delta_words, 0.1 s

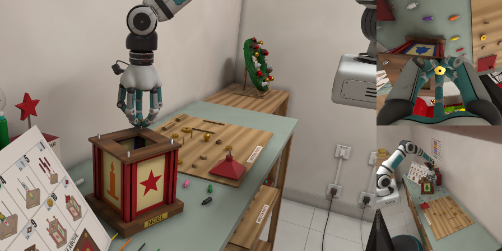R -105 315 889, 0 100 0, 100 0 -10, 19, tips 0 -17 145, 17 -6 145, 10 15 145, -11 14 145, -15 -5 144. Base. Camera 526, 2 34 94, 100 -6 0

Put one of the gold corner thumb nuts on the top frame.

R right 1 down 1 tipright 1 close 15t498512493i480508487m491482489r510486490l517507489 B500500500
